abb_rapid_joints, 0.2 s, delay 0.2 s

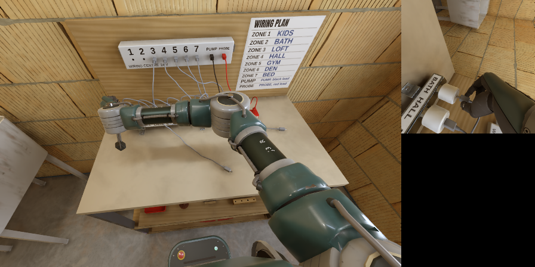R joints 79 -3 -94 78 16 -60 8, 643 229 142, 81 -29 -51, 31 95 -5, 2, tips 17 35 125, 16 59 125, 7 45 65, -10 42 58, -21 41 52. Torso joints 743. Base. Head -9 52. Camera 129 -11 577, 60 -9 -79, -15 -99 0
MoveAbsJ [78.7,-2.9,-93.9,78.0,16.0,-60.1,8.5], vmax, fine, tool0;
g_MoveTo 2.4;
Set_thumb [16.8,34.5,124.6];
Set_index [15.7,59.4,125.0];
Set_middle [6.9,44.6,64.6];
Set_ring [-10.3,41.9,57.6];
Set_little [-21.5,40.8,52.3];
Set_torso [742.7];
Set_base [0.0,0.0,0.0];
Set_head [-8.7,52.1];

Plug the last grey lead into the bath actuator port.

MoveAbsJ [77.1,-2.6,-93.6,77.5,14.6,-59.6,8.0], vmax, fine, tool0;
g_MoveTo 0.0;
Set_thumb [17.2,42.8,122.0];
Set_index [16.6,50.6,122.6];
Set_middle [6.8,44.7,64.8];
Set_ring [-10.4,42.0,57.5];
Set_little [-20.9,40.8,52.3];
Set_head [-8.8,52.1];
